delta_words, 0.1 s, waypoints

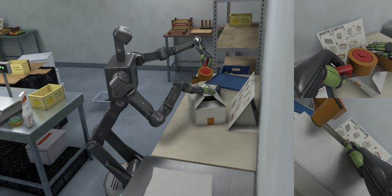R 295 892 1800, 29 95 9, 92 -30 24, 29, tips 54 105 73, 26 145 94, 5 153 102, -18 145 97, -41 124 84. L 371 748 2055, -28 86 -43, -86 -2 51, 16, tips 14 -30 124, 19 -62 126, 3 -60 125, -12 -53 121, -27 -56 108. Base. Camera 1845, -4 42 90, 100 9 0

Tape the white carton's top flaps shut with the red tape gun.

R right 11 down 72 away 10 tipaway 1 cw 1 tipright 6 close 1t501499503i501498503m500501499r500500500l501499500 L right 1 down 54 near 22 tipnear 7 cw 2 tipright 2 close 15t500462482i501524490m502512494r501504498l500500500 B500501500
